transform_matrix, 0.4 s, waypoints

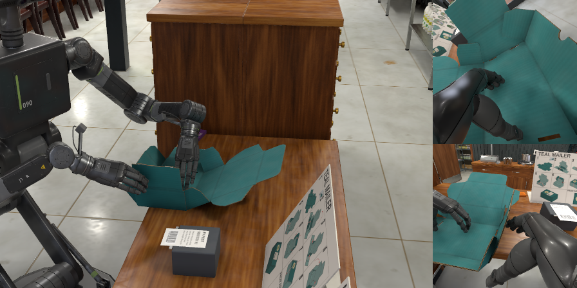R 417 1 104, 1 60 -80, 96 23 19, 96, tips 15 -12 123, 21 104 125, 4 106 125, -13 107 122, -27 101 104. L 435 235 16, -8 -8 -99, -50 87 -3, 96, tips 15 8 124, 21 -104 124, 4 -105 125, -12 -105 122, -28 -103 103. Base. Camera 1431 -1106 929, -48 76 -43, 84 53 0
right matrix: -0.292 0.956 0.012 0.417 0.765 0.227 0.602 0.001 0.573 0.185 -0.798 0.104; gripper: 0.096; thumb: 0.015 -0.012 0.123; index: 0.021 0.104 0.125; middle: 0.004 0.106 0.125; ring: -0.013 0.107 0.122; little: -0.027 0.101 0.104
left matrix: -0.863 -0.497 -0.085 0.435 -0.491 0.867 -0.084 0.235 0.115 -0.031 -0.993 0.016; gripper: 0.096; thumb: 0.015 0.008 0.124; index: 0.021 -0.104 0.124; middle: 0.004 -0.105 0.125; ring: -0.012 -0.105 0.122; little: -0.028 -0.103 0.103
base: 0.000 0.000 0.000

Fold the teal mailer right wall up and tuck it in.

right matrix: -0.295 0.955 0.032 0.430 0.777 0.220 0.589 -0.029 0.556 0.198 -0.807 0.100; index: 0.021 0.105 0.125; ring: -0.013 0.106 0.122; little: -0.028 0.104 0.102
left matrix: -0.861 -0.494 -0.120 0.430 -0.490 0.869 -0.065 0.235 0.136 0.003 -0.991 0.003; gripper: 0.095; thumb: 0.015 0.006 0.123; index: 0.021 -0.105 0.125; middle: 0.005 -0.103 0.127
